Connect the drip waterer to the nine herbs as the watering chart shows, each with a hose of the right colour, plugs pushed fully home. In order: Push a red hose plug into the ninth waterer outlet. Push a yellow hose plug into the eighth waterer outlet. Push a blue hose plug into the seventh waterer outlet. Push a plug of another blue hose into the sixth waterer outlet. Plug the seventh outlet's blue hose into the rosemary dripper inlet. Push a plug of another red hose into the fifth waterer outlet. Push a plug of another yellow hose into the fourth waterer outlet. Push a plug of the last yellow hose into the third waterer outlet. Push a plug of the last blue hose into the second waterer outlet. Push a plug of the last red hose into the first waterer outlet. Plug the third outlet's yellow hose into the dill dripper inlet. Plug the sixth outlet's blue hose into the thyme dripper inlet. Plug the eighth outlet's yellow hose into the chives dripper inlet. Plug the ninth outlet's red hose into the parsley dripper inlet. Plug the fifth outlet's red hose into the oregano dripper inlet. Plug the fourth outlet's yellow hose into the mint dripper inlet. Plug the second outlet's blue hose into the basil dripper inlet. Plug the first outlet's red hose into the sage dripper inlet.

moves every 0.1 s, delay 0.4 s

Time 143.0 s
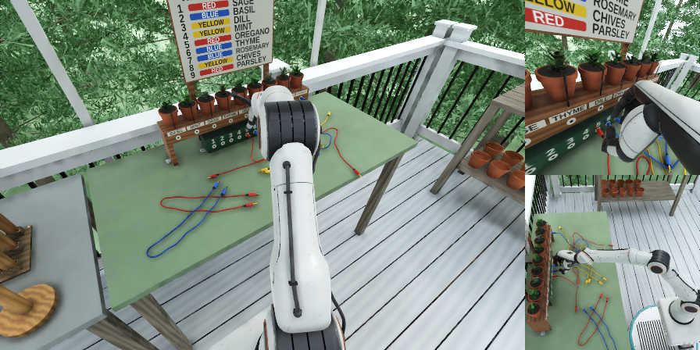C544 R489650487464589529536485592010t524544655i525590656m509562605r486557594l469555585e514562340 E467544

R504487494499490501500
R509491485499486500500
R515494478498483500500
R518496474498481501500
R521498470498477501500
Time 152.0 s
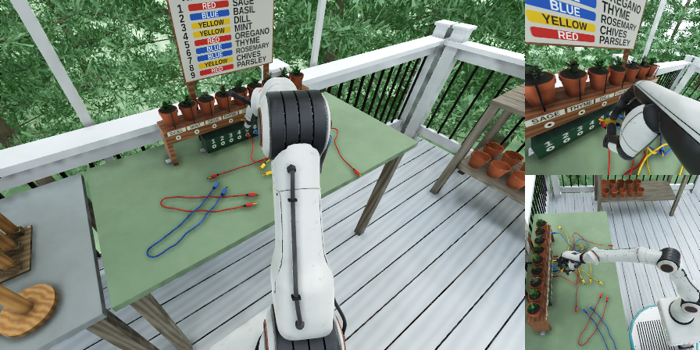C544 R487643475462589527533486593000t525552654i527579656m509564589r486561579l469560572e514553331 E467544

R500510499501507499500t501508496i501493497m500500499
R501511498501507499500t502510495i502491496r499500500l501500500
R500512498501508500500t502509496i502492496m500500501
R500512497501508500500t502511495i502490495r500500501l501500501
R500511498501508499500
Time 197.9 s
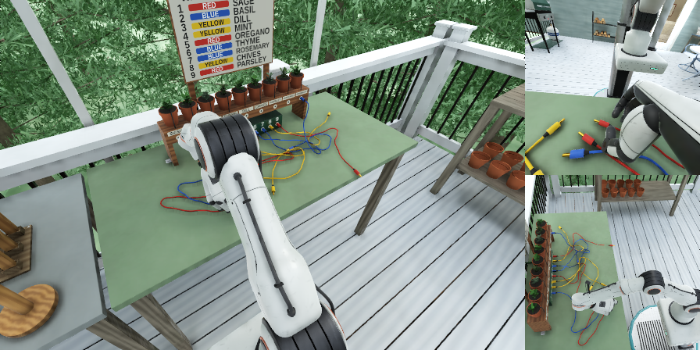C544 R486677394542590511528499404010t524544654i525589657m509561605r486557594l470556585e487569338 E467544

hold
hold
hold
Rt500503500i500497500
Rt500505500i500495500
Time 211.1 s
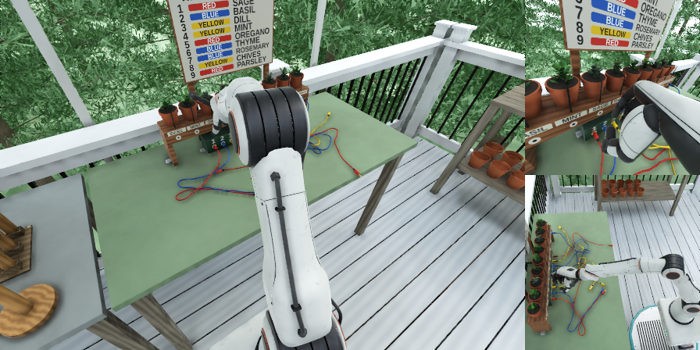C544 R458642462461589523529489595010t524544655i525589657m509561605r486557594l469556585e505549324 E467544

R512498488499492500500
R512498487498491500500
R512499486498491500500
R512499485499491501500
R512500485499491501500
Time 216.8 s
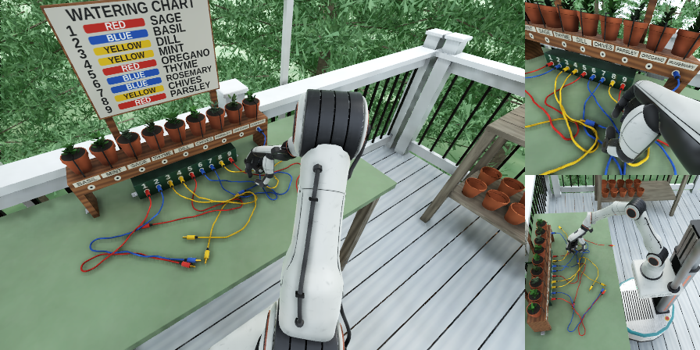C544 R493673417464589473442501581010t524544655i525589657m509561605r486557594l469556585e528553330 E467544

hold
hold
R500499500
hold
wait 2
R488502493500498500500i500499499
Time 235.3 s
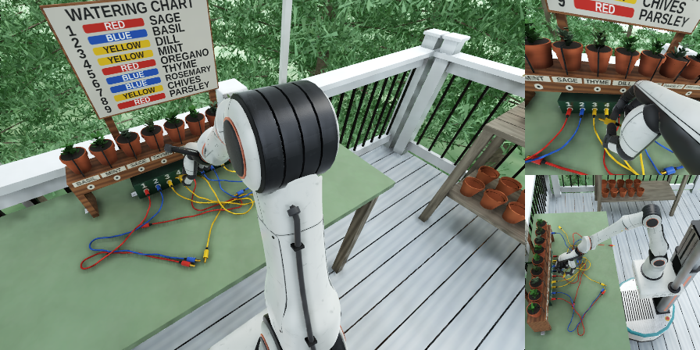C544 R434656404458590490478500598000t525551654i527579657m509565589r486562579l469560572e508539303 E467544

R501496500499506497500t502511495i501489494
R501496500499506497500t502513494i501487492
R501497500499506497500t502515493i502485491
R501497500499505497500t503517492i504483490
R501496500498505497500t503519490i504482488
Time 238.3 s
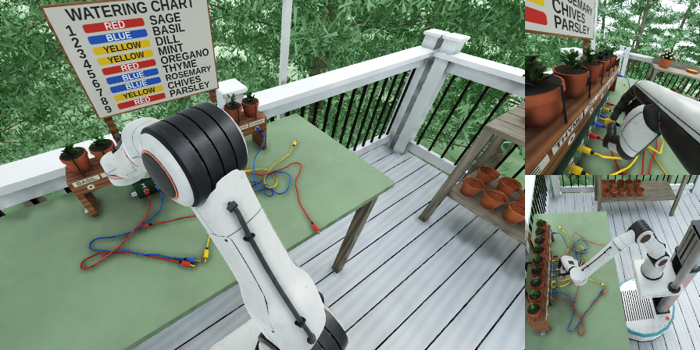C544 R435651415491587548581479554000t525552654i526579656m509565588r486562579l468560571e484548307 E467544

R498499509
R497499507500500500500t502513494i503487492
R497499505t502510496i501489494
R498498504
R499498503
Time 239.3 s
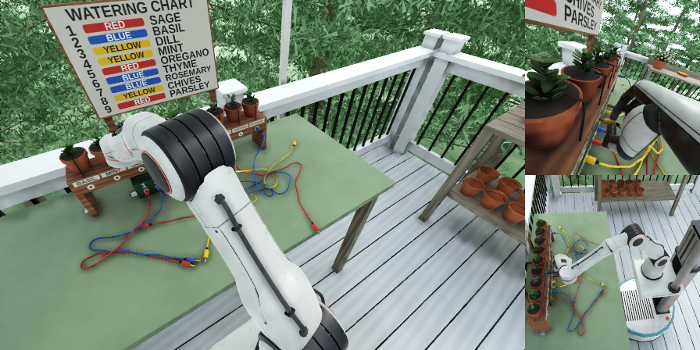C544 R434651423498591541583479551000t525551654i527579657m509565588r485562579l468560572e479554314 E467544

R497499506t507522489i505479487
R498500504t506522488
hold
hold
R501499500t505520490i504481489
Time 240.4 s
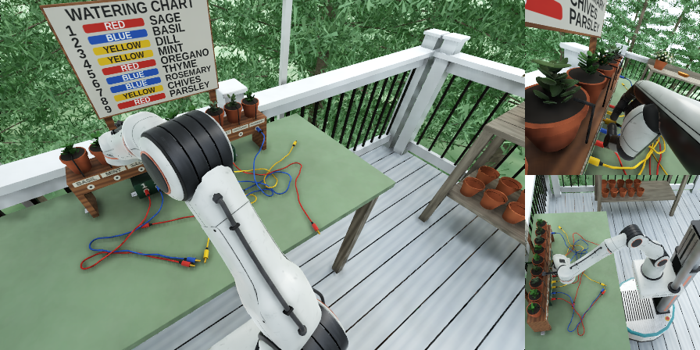C544 R433650425498591541583479551000t524552654i526579656m509565588r485562579l469559572e478555315 E467544

R509500490505496503500t500497500m500500501r500500501
R506500493t500499501i499504501m500499507r500500504l500500504
Ri499502501m500497510r501497508l501497507
Rm500498511r501496510l502497508
R501500499m499499508l501498506
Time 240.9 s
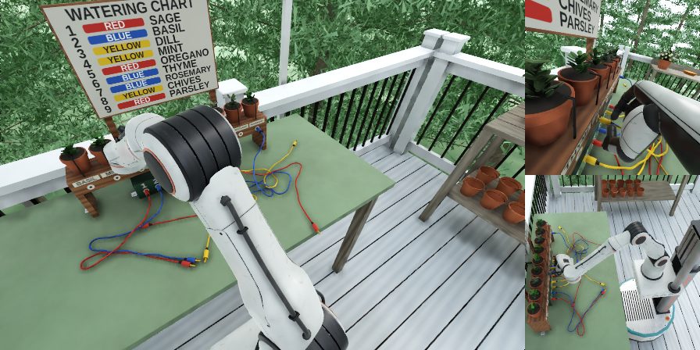C544 R435651423493589546582479553004t524548654i526582656m509565588r485562579l468559572e481551311 E467544

Rm499499505r500500503
Rm500500503r500500503l500500502
R502499500m500501502l501500502
Rm500501502
Rr500500501l501499501
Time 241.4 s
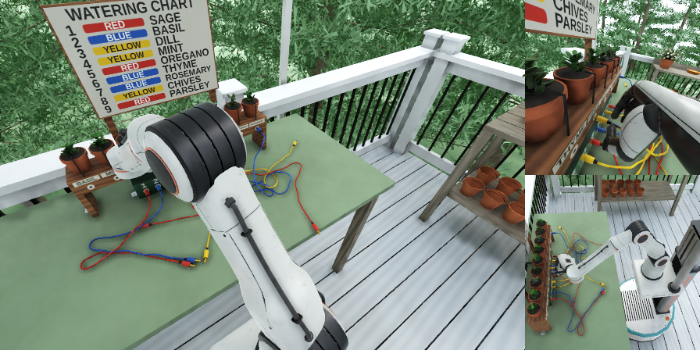C544 R436651421491588548581479554005t524547655i525586657m509561602r486558591l469556582e483549309 E467544

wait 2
Rt501505500i501495500
hold
Rt500504500i500494500
Rt500503500i500494500
Rt500503500i501494500
Rt500503500i501494499
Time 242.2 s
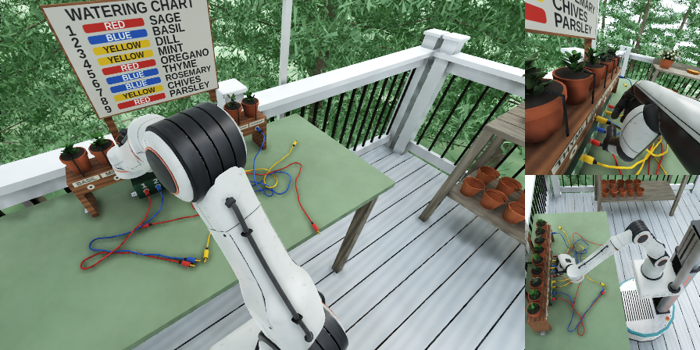C544 R436651421491588547581479554004t524548655i525585657m509562605r486557594l470555584e483549309 E467544

Rt500504500i501494499
Rt500504500i500498500
Rt500502499i500498499
Rt501505497i501494497m500500498r500500498l500501498
R501499501m500500496r500500496l500501497
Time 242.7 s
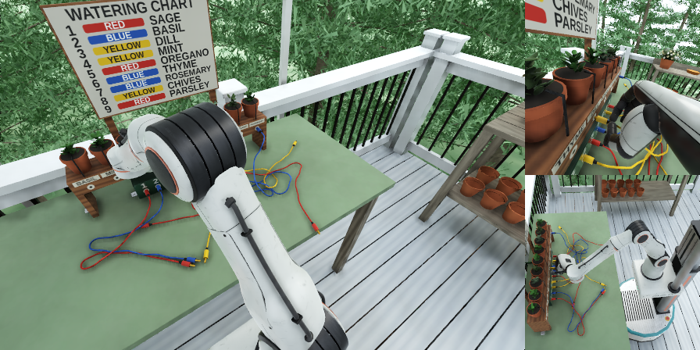C544 R436651421491588547581479554000t524554655i527576657m509562605r486557594l470555584e483549309 E467544

R499499502m500500496l500501497
R497498504m500500496r499501497l500500498
R495497506i501494497m500500497r499501497l500500498
R494497507t502507497m500500497r500501497l501501498
R493497508i501493496m500500497r500501497l501501498
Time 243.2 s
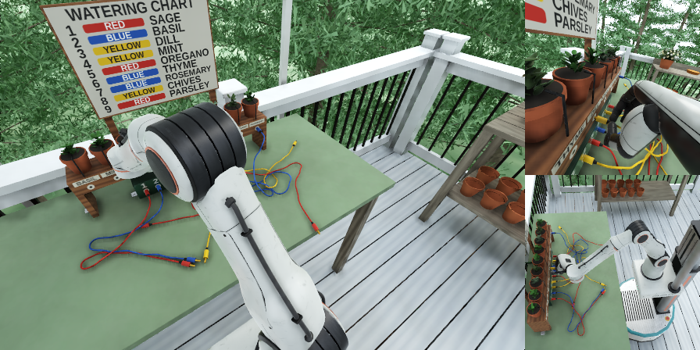C544 R436651421491588547581479554000t524555655i527575658m509562602r486557591l470556582e483549310 E467544

R491497510
R491497510t503508496i502491495m500501497r500500498l500500498
R492497509
Rt503509496i502490495m500501498r500501497l500501498
hold
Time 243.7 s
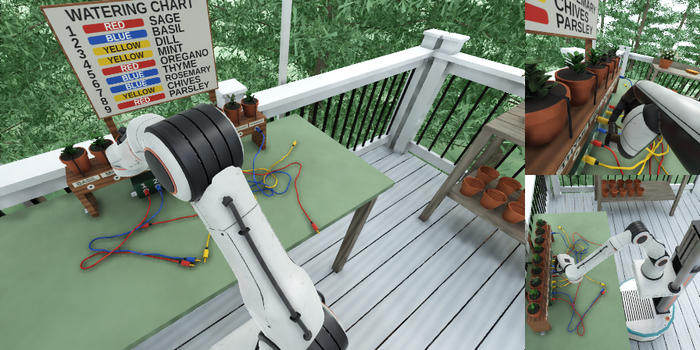C544 R435651423492588547582479553000t523555655i526575657m509562597r486559586l470557578e482550311 E467544

Rt503510495i502489494m500500498r499501498l501501498
hold
Rt503512495i502488494m500500497r500501498l500500498
Rt503512494i503487493r500501498l500500498
R497498505t503510495i502489494m500500499r500501499l500500499
R501499501t502502498i500499497m500500503r500498504l501499502
R502499499t501493500i498510498m500497511r500497509l501498508
R503499498t501489501i498513499m499499507r500498506l501498506
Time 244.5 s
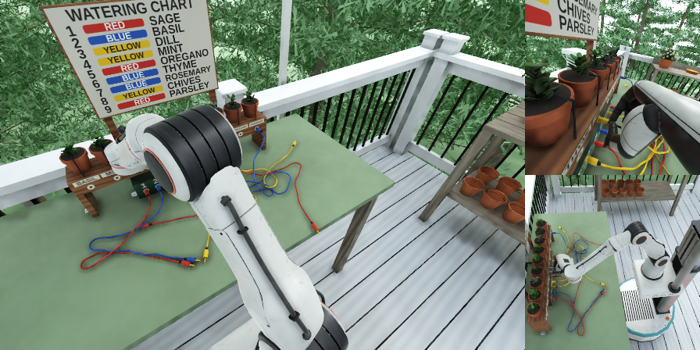C544 R434650424492588547582479553000t523555655i526576657m509563592r486560582l469559574e481551312 E467544

R503490497497495501500t500490501i498512501m499500504r500500503
R503474496491487503500i499505501m500500503r500500503l500500502
R509465491487481503500m500500503l500500502
R520468485486478502500m500500503r500500503l500500502
R530480484487477502500t500501500m500500503r500500503l501500502
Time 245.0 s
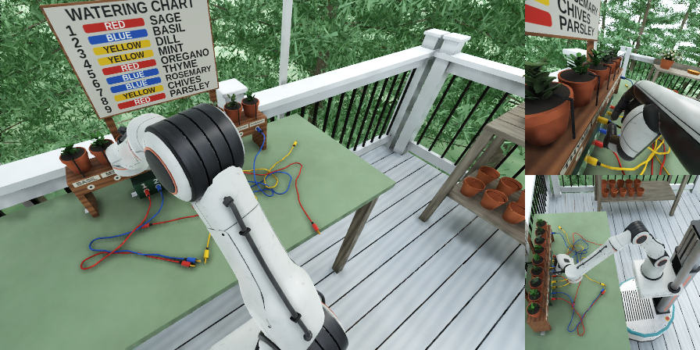C544 R435650423491587548581479554000t524551654i526581655m509561599r486558588l469557579e483550310 E467544

R537495491488478501500m500500503l501500502
R540504497490479500500m500501502
R536504500493482500500l500499501
R533501500495484500500
R530501500496485500500
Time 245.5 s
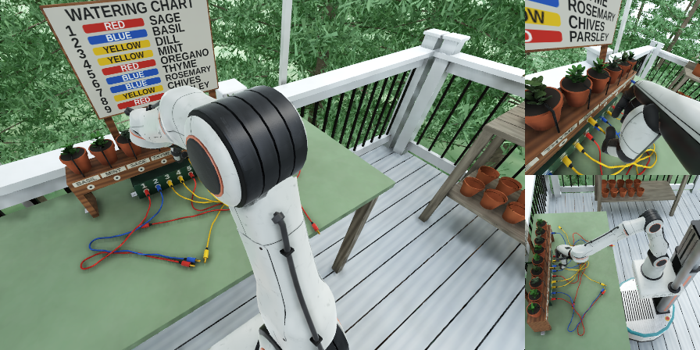C544 R439638417477594526562494578010t524544655i525590657m509561603r486558592l469556582e502538299 E467544

R529501501497486500500
R529500501498486500500
R528500500498486500500
R526504500499486501500
R524509500500487502500
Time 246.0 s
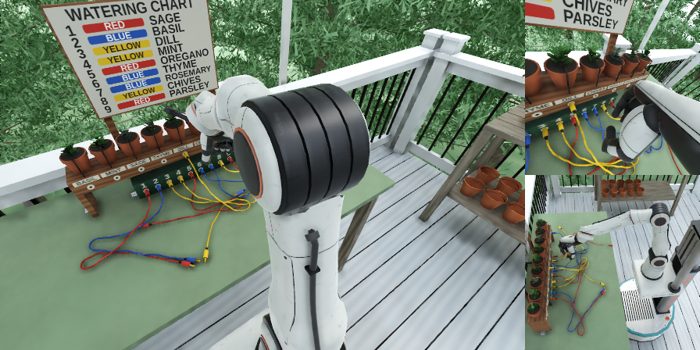C544 R458640415472596502530507595010t524545655i525590657m509562605r486558594l469555584e512536294 E467544

R524511500500487502500
R523512501501487502500
R520516501501486503500
R517521499501486504500
R515522500501486505500
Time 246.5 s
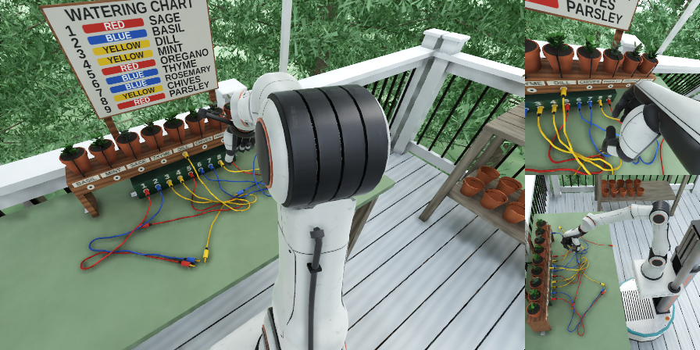C544 R474642415472596490501511599010t524545655i525590657m509562605r486558594l469555585e516536296 E467544

R516526500502485506500
R516530500502483507500
R515534500502482508500
R511539501501484507500
R507540500500488506500
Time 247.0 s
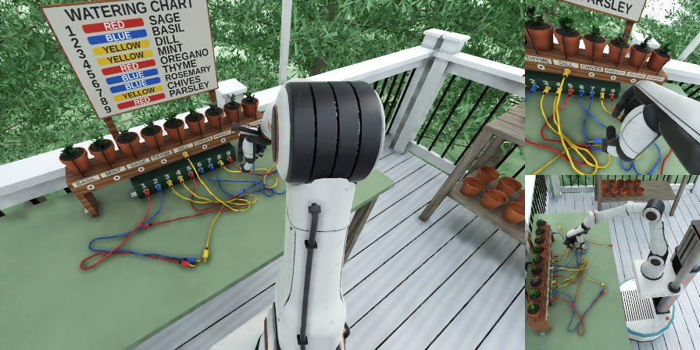C544 R484652415470594483474509596010t524545655i525590657m509562605r486558594l469555585e519538305 E467544

R504524499500494504500
R501506498
R500498498
hold
R498500498500499500500t500503500i500496500
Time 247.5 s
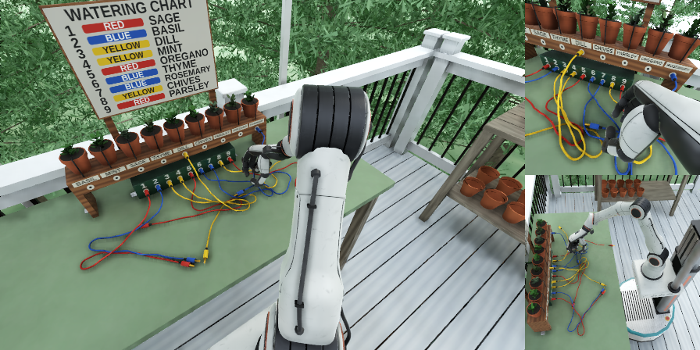C544 R490671415464590475446501584010t524545655i525590657m509562605r486558594l469555585e526549326 E467544

R488503495500496500500t500502499i500497499r500500499
R479507493500494499500t501505497i501494497m500500497r500500496l501501497
R475508492500493499500t500500499i500498499m500500501r500499500l501500500
R478508492500493500500t501503499i501496499m500500498r500500499l500500499
R487508495t500499502i500501502m500500502r500500502l500500502
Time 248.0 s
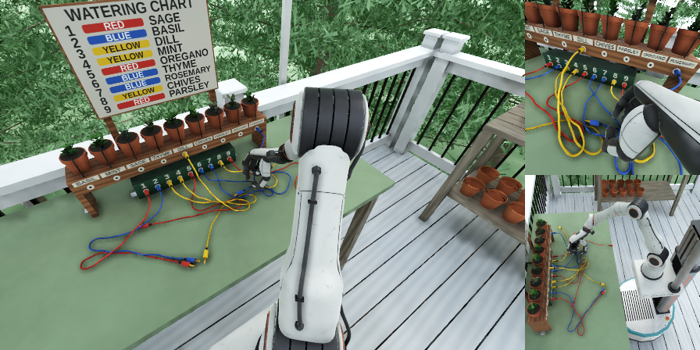C544 R490673415463590475444500583009t524545655i525589657m509562605r486558594l469555585e526550328 E467544

R497508498500499500500t500501500i500498500m500501500r500501500l500501500
R501505499t499498501i499502501m500500502r500500501l501500501
R500503499r500500501l501500501
R499503499t500499501
R499505500
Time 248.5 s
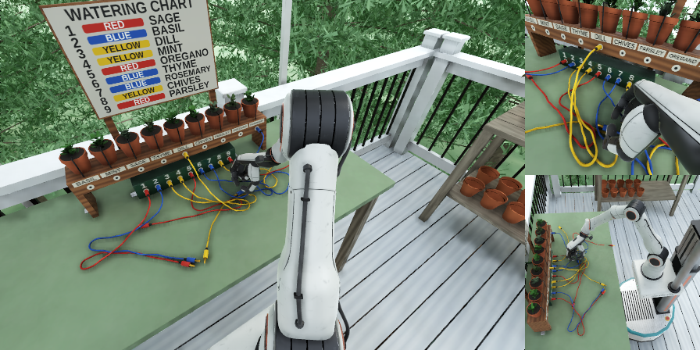C544 R480678411467590471436501576003t525549654i526584656m509561603r486557592l470555583e523552331 E467544

R499505501
R498505501500501500500
R498505501500505500500
R499505500500507500500
R500503499501505500500l500499500
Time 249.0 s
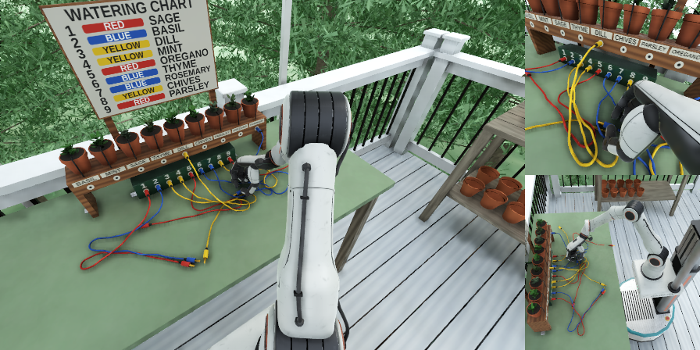C544 R480680412467590471435501576005t524547655i525586657m509561605r486557594l470556585e523554332 E467544

hold
Rt500501500
R499502499
Rt500504500i500497500
Rt500505500i501495500l500501500
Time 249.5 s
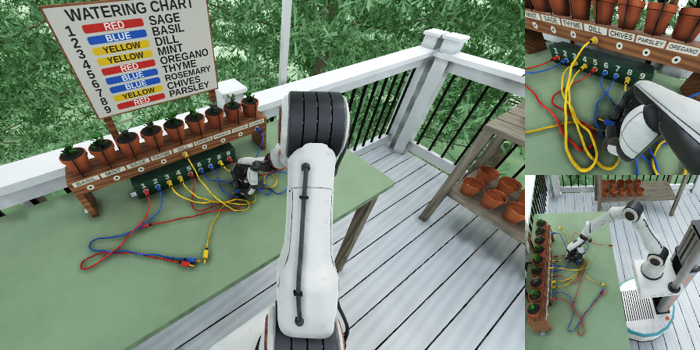C544 R479682413465590473441501580006t524547655i525586657m509561605r486557594l470556585e522554332 E467544

Rt500501500i501495500
Rt500499500i501495500
Ri500495500
R499502498500500501500i500495500
R500502498t500501500i500499499
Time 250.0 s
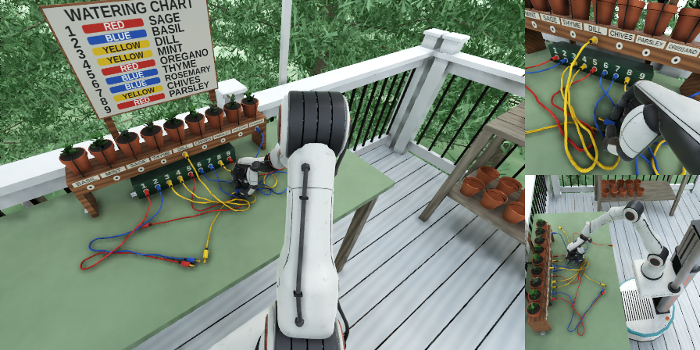C544 R479682413466590474441501581003t525548655i525583657m509561605r486557594l470555585e522554332 E467544

Rt500504499i500497498m500500499r500500499l501500499
Rt500505499i501496498m500500495r500500496l501500496
Rt500505499r500500496
Rm500500495r500500496l501500496
Rm500500495r500500496l501501496
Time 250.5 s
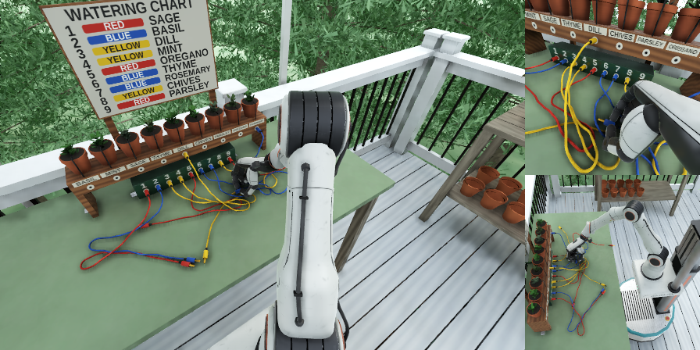C544 R479682413465590474441501581001t525547654i526578657m509561605r486557594l470556585e522554332 E467544

Rt500505499r500500496
R499502499m500500496r500501496l500501497
R498503499501500499500m500500496r499501496l500501497
R498504500502500497500
Ri500496498m500502498r499501498l500501498
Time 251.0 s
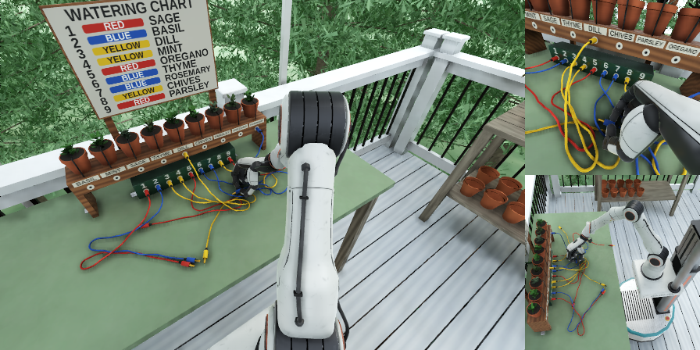C544 R479682413465590474441501581000t525548654i527577657m509562598r486557588l470556579e522554332 E467544

R498503499
Rr500502498
hold
hold
R498497499t500507499i501495498r500501500
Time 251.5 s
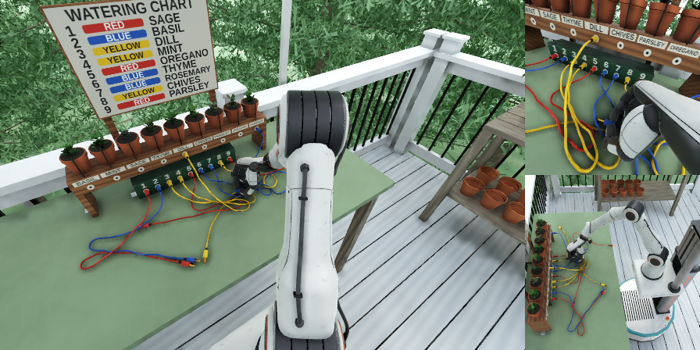C544 R479683413468591475441501581000t525548654i526577656m509562592r486558583l469558575e521553332 E467544

R498491499t501512496i502490495m500499501r500500501l501500501
R499487500t502516493i503487492
R500483499501502500500t502516493i503485492l501500500
R498473498500510496500t502516492i502484491m500501499r499501498l500500499
R495464497499518492500t502515493i501486492m500501497l500501498
R492464496499519491500t502517492i498484490r500501498
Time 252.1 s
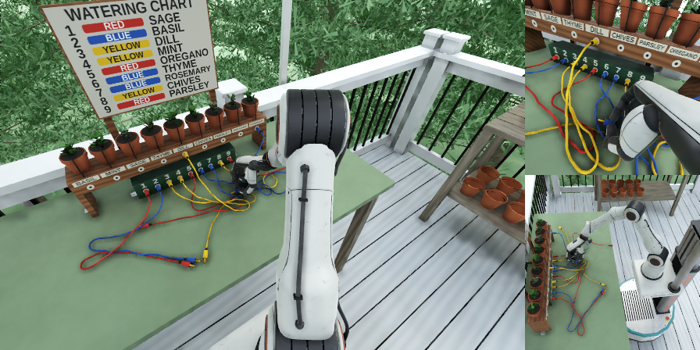C544 R478680413468591475441501581000t524550655i526577657m510563592r486560582l470558575e521552330 E467544

R491470496499517492500t503518491i497483489r500501498
R491474497499515494500t503519491i500482488l500500499
R491475497500514495500i503481488
R491477497500512496500
R490477497499512496500m500501499
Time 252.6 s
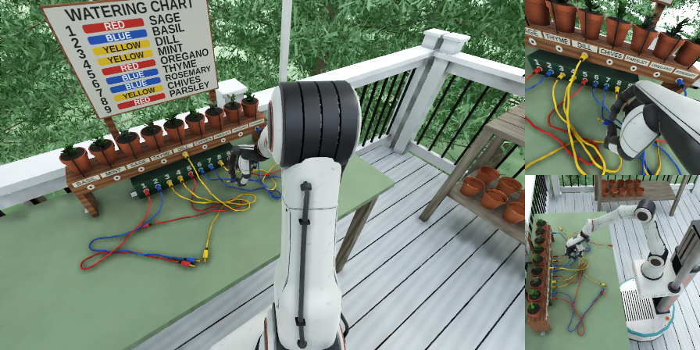C544 R476666413471594481463507593000t523550655i529577658m510563590r486560580l469559573e518542315 E467544

R491478498499512496500
R490479498500512497500
R488480496500513498500
R487480496500513498500
R486481496500513498500
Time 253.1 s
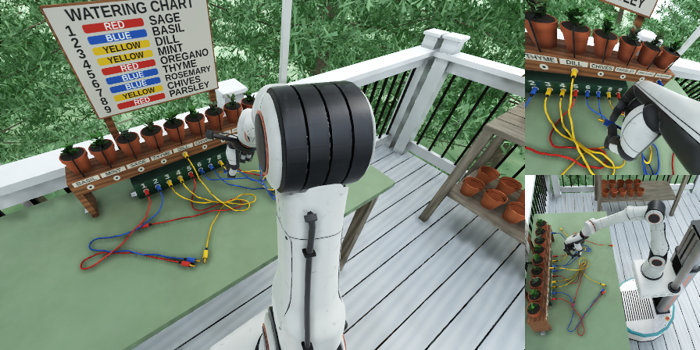C544 R471653411475596487490510599000t522550655i526577658m510564589r486561579l468559572e515537301 E467544

R482485495501514498500
R478490494502514499500
R475491493503515500500
R474494493504516500500
R471498492505517500500
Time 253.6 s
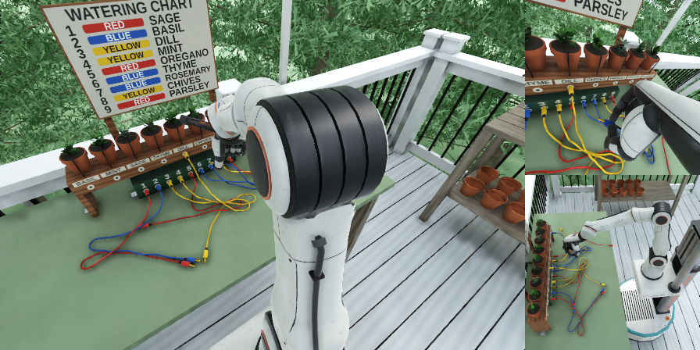C544 R464643410475597494515510598000t522550655i526577658m510564589r486561579l468559572e514535293 E467544

R468502491506518500500
R465504490509520500500
R461506490511522499500
R461510491512523499500
R462516494513522498500
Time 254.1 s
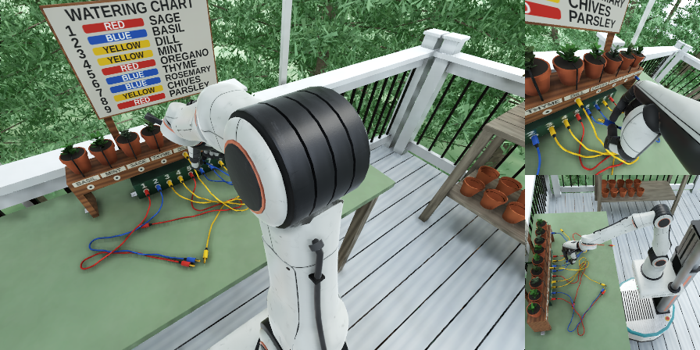C544 R450640407476597510545502589000t522550655i526577658m510564589r486561579l468559572e510535291 E467544

R467523503511517497500
R473526512508513498500
R485519510504507499500t503519490i504480487
hold
R502499500
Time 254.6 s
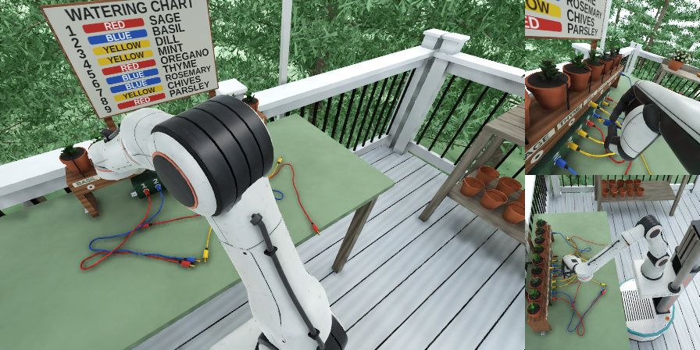C544 R430645405488591539576483562000t522550655i526577658m510564589r486561579l468559572e491542299 E467544

Rt501515493i502484490
R501500500t501510495i501488493m500500499r500501499l500501499
Rt500509496i499490494
Rt501509496i498491494l501500500
R500499500500501500500m500500501
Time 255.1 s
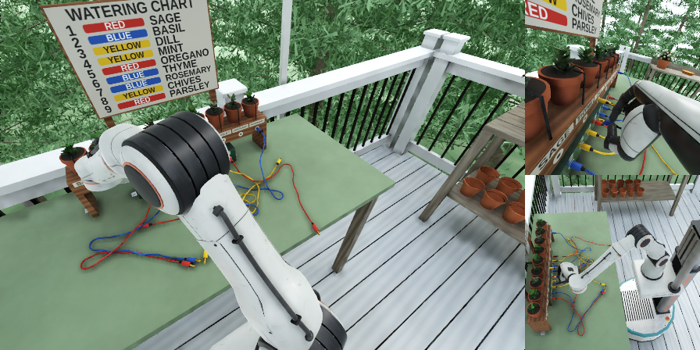C544 R425651408493589545581479554000t523550655i528577658m510564589r486561579l468559572e478550306 E467544

R497499501499505499500
R493500502497509498500i502489493
R490501502497510498500t503510495
R491501502497509499500t503512494i503487491
R494500504498505500500t503514493i503485490
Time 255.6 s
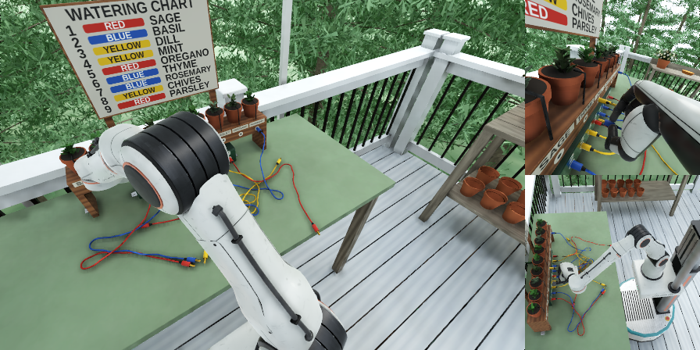C544 R425651408493589545581479554000t520550655i526577658m510564588r486562579l468560572e478550306 E467544

R496499506t504516493i504484490
R499499504t504518492i504482489
Rt504513494i503486491m500500499
Rt503509496i502490494
R501498500
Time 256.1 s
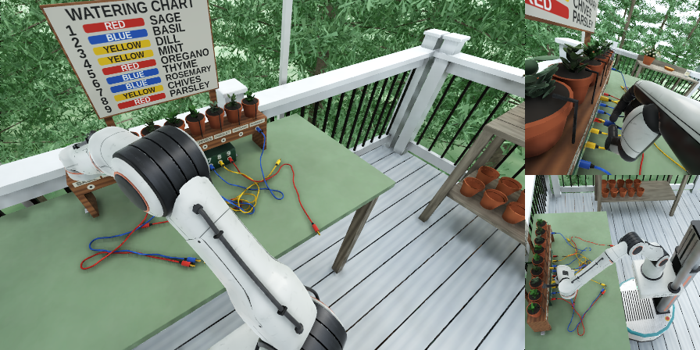C544 R420652410503591541588479542000t520550655i526577658m510564589r486562579l469560572e470559311 E467544

hold
Rm500500501
R500497501500499500500
R498496503500497500500
R497496504
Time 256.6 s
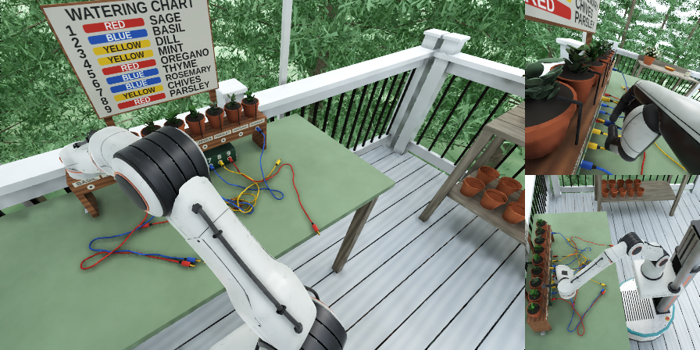C544 R420652411502591541588479542000t520550655i526577658m510564588r486562579l469560572e469559311 E467544

R499498503499499500500
R499498503
R500498502500500500500
R500497502
R500497502
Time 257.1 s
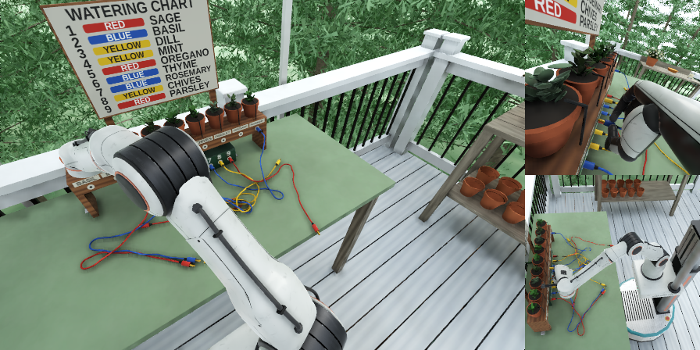C544 R418650412501591541587479545000t520550655i526577658m510564589r486562579l469560572e469559312 E467544

Rt503510495i503489493
R501498501t503512495i503487492
Rt503514494i503485491
Rt503515493i502484490
Rt503517492i500483489
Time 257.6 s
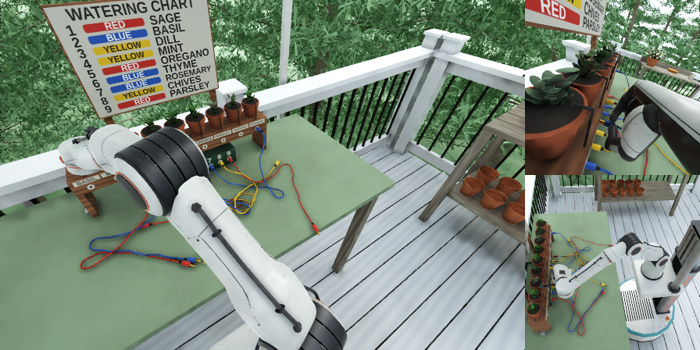C544 R418650413501592540587479545000t520550655i526577658m510564589r486562579l469560572e469560312 E467544

hold
Rt506513494i503486490m500500499
R501499500t505509496i502489493
R500499501
R499499502t504512495i500488492
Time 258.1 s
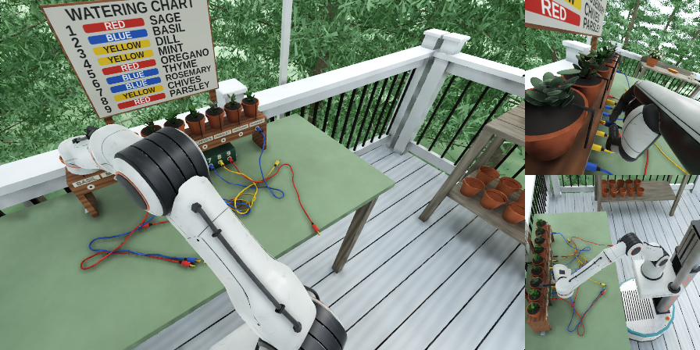C544 R418650413501591540587479545000t518550655i526577659m510564589r486562579l469560572e469560312 E467544

R499499503t504514494i502486491m500500501
R500499503t504516493i503484490
R499498503t505517492i504482488
R499498503t505518491i502481487
hold
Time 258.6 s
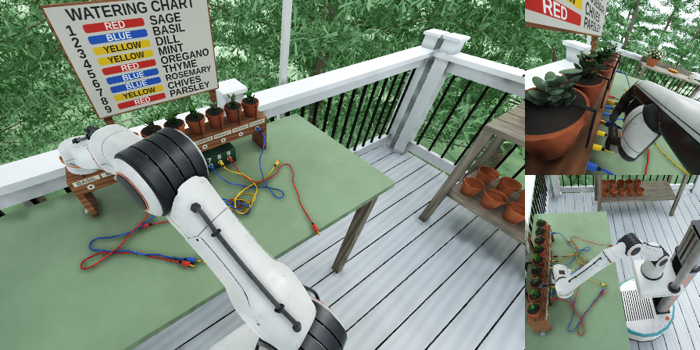C544 R417650414501592540587479545000t520550655i526577658m510564588r486562579l469560572e469561313 E467544

hold
Rt507519491
hold
R502499499
R504499496
